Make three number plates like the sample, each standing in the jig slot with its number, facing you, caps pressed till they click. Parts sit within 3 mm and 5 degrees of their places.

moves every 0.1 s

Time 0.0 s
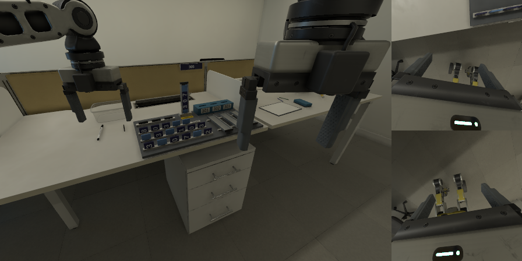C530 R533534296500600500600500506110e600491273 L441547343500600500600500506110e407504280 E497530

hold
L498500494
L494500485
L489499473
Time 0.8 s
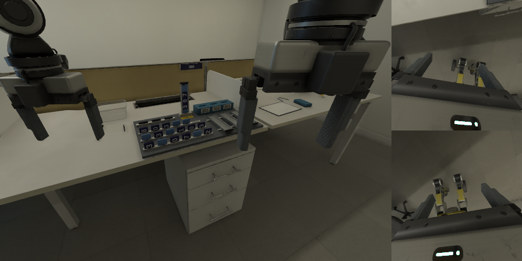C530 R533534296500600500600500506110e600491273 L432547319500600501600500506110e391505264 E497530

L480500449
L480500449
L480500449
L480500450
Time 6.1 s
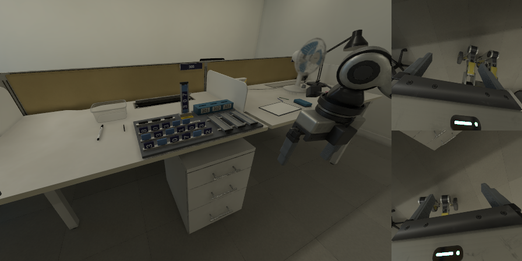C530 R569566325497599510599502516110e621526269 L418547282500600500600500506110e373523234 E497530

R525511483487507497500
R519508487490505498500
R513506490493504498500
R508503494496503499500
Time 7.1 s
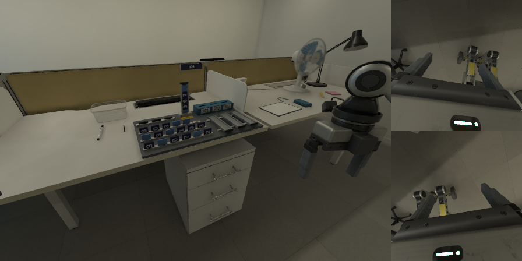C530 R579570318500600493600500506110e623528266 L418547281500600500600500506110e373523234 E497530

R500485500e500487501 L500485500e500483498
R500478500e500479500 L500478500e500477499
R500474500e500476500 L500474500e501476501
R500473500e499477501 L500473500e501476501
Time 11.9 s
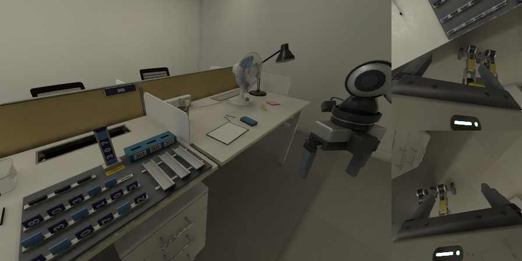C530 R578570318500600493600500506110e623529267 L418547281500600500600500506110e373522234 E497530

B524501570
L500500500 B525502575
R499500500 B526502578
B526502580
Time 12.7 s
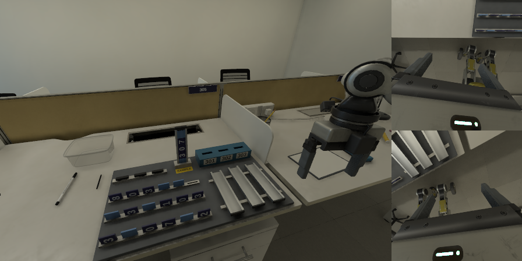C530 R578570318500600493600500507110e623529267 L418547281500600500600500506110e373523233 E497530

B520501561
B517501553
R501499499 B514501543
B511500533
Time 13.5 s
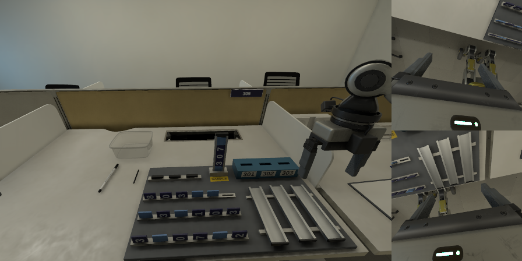C530 R579570318500600493600500506110e623529267 L418547281500600500600500506110e373522234 E497530

hold
hold
E499501
E487511
E464529
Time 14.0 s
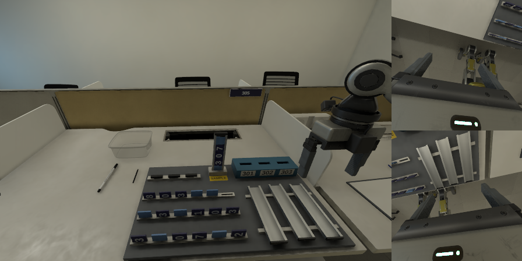C530 R578570318500600493600500506110e623529267 L418547281500600500600500506110e373522233 E497530

E443545
E440548
E458534
hold
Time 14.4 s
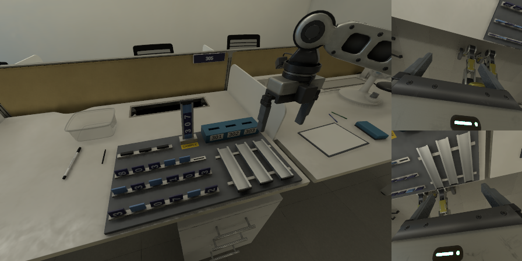C541 R556566335502600493596500529110e610525295 L408543262500600500596500529110e375518205 E484541

hold
hold
hold
hold
hold
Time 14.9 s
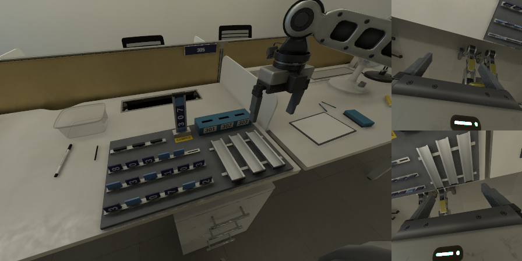C542 R553566336502600493595500531110e608524298 L407542260500600500595500532110e376518202 E482542

R494509500499500500460
R487519499497500499460
R479531499495500498463
R473539498495500498500
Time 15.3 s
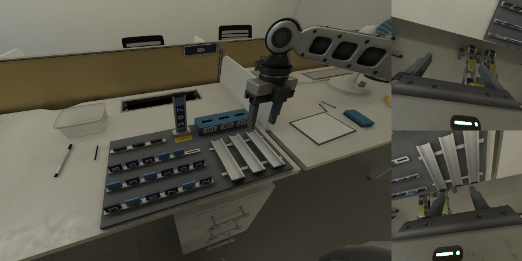C542 R546575336504599488595500531058e605526302 L407542260500600500595500532110e376518202 E482542

R469544498494500498500
R468545498494500498500
R469545498494500498500e470514522
R471542498494500499500e470513519
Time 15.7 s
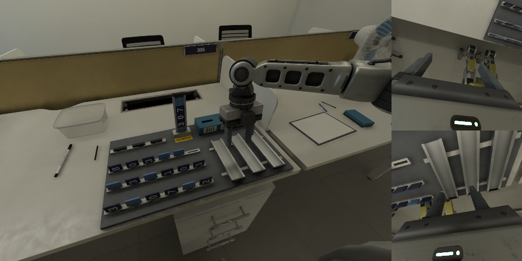C542 R533594335507597479595500531058e593531311 L407542260500600500595500532110e376518202 E482542

R478532499496500499500
R485521499497500499500
R493510500
R498503500
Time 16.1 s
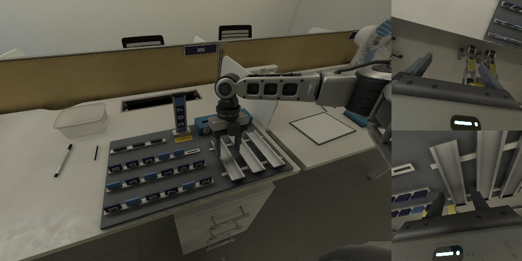C542 R527602335509596475595500531058e585535315 L407542260500600500595500532110e376518202 E482542

R500500500
hold
hold
R500508500
R500516500
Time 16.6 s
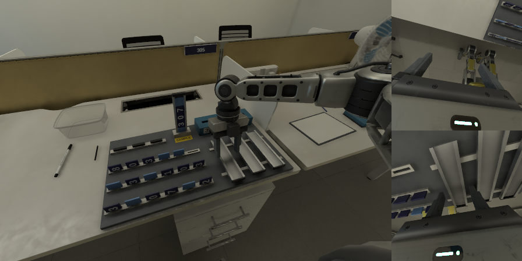C542 R527605335508597475595500531058e585536316 L407542260500600500595500532110e376518202 E482542

R500520500
R499517500
R499511499
hold
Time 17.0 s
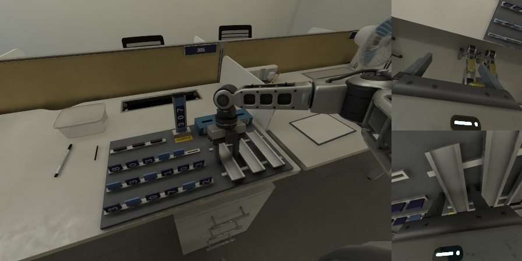C542 R527611334508597475595500531058e584539316 L407542260500600500595500532110e376518202 E482542

hold
R500500500500500500460
R500500500500500500460
R500500500500500500460
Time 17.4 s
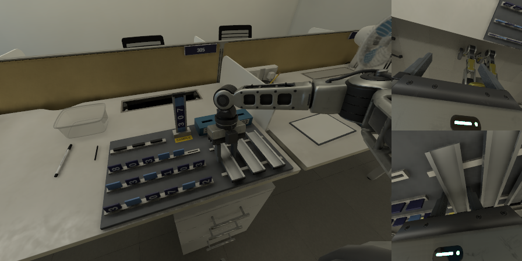C542 R527611334508597475595500531045e584539316 L407542260500600500595500532110e376518202 E482542

R500500500500500500490
R500500500500501500490
R500500500500501500490
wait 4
R500489500
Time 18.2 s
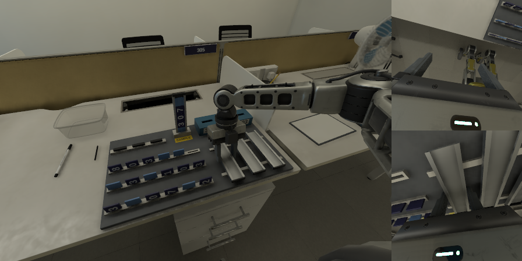C542 R527611334508597475595500531045e584539316 L407542260500600500595500532110e376518202 E482542

R500478502502499501500
R497470508508499503500
R496468513513500504500
R494472516517501505500e512484495
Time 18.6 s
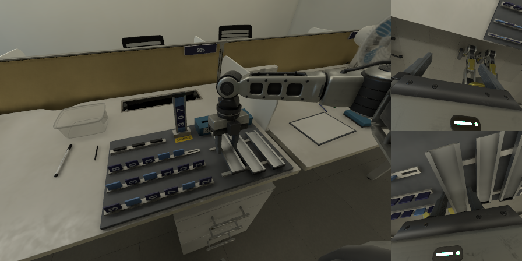C542 R526599337505599485595500531045e588534314 L407542260500600500595500532110e376518202 E482542

R494480518518500506500e512488494
R493486519519500506500e511494494
R494489519519500506500e512496493
R493490518519500506500
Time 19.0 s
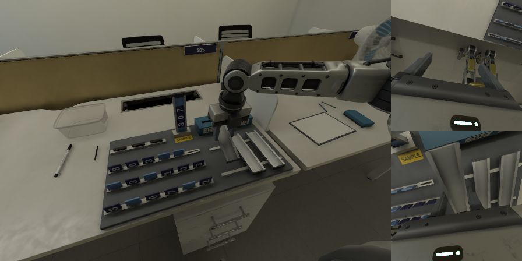C542 R523593345496599513595500531045e592531312 L407542260500600500595500532110e376518202 E482542

R494490518519500506500
R494491519519500506500
R494491519519500506500
R493490518519500506500
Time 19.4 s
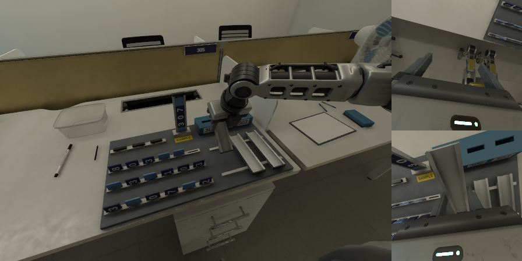C542 R520588353487591540595500531045e596531309 L407542260500600500595500532110e376518202 E482542

R494489517519500507500
R494489517519500507500
R494489517519500506500
R494488518519500506500
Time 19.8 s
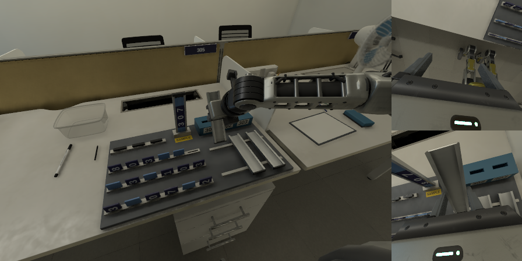C542 R518584361479575563595500531045e598534308 L407542260500600500595500532110e376518202 E482542

R494488517519500506500
R495488517519500506500e500506499
R495488517519500506500
R494488516519499506500
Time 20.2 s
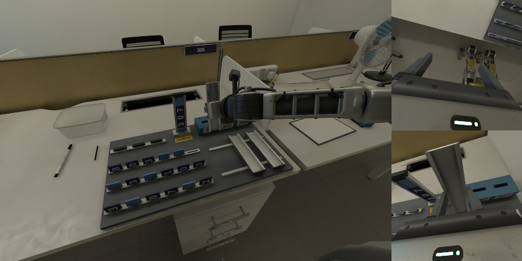C542 R515579368473552581595501531045e599537307 L407542260500600500595500532110e376518202 E482542

R494488516519499506500
R495491516517500505500
R495497515513501504500
R495504514508500502500
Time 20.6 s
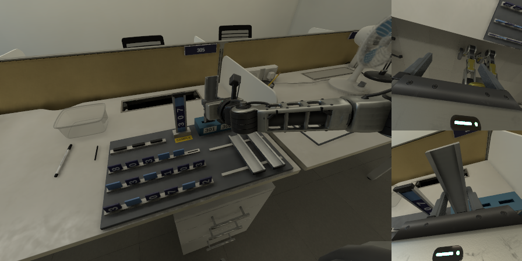C542 R513576374470530591595501531045e597542307 L407542260500600500595500532110e376518202 E482542

R496509513504500501500
R498507508
hold
hold
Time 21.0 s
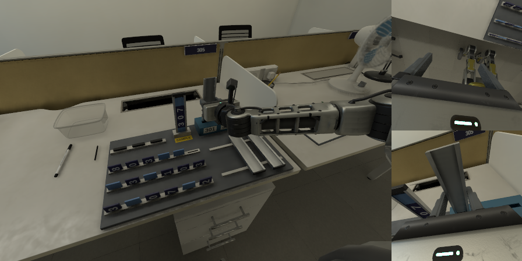C542 R512578378470526592595500531045e595545309 L407542260500600500595500532110e376518202 E482542

hold
hold
R500502499
R500504499
R499505499
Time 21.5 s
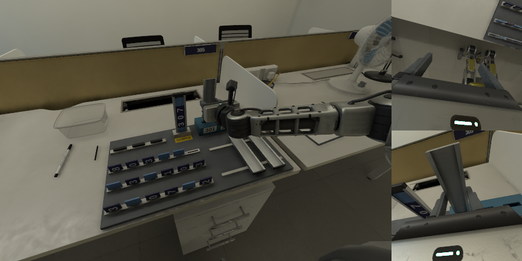C542 R512580378470526592595500531045e595545308 L407542260500600500595500532110e376518202 E482542

R500505500
R500505500e499499501
R500505500
R500505499
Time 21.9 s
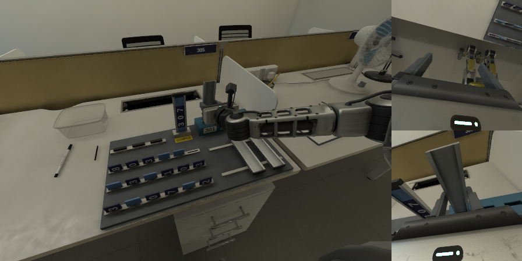C542 R512581378470526592595500531045e595546309 L407542260500600500595500532110e376518202 E482542

R500506499
R500505500
R500505500
R500505500
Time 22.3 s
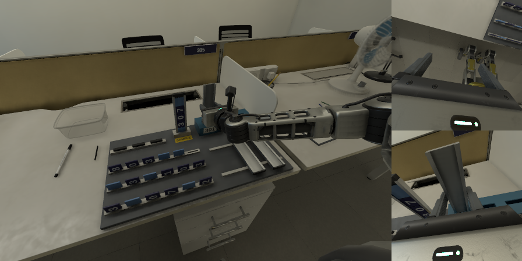C542 R512584378470526592595500531045e594547309 L407542260500600500595500532110e376518202 E482542

R500506500
R500505500
R500505500
R500505499
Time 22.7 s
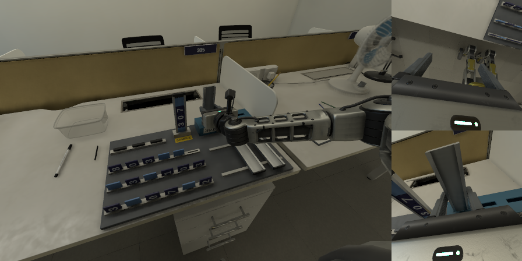C542 R512586378470526592595500531045e594548309 L407542260500600500595500532110e376518202 E482542

R500505499
R500505500
R500505500
R500504500
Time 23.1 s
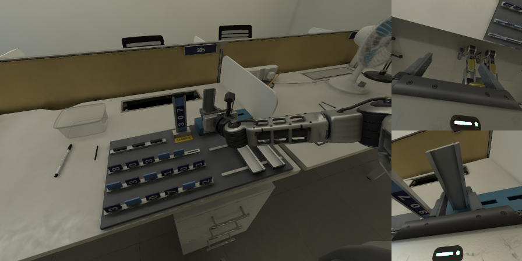C542 R512588378470526592595500531045e593549309 L407542260500600500595500532110e376518202 E482542

hold
hold
R500502500500500500513
hold
hold
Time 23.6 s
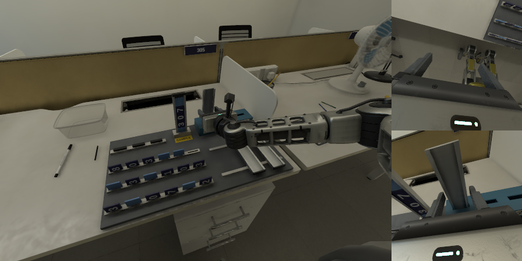C542 R512589378470526592595500531058e593550309 L407542260500600500595500532110e376518202 E482542

hold
hold
hold
R504500490497500499500
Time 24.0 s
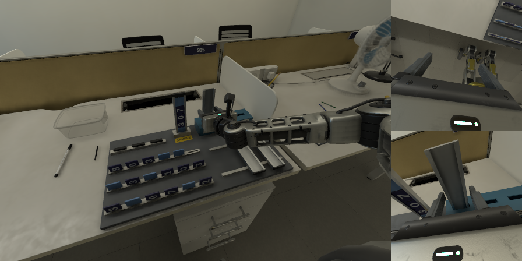C542 R512589378470526592595500531058e593550309 L407542260500600500595500532110e376518202 E482542

R507501480493500497500
R511502475488500496500e512485495
R513505475484500495500
R514507479482500494500
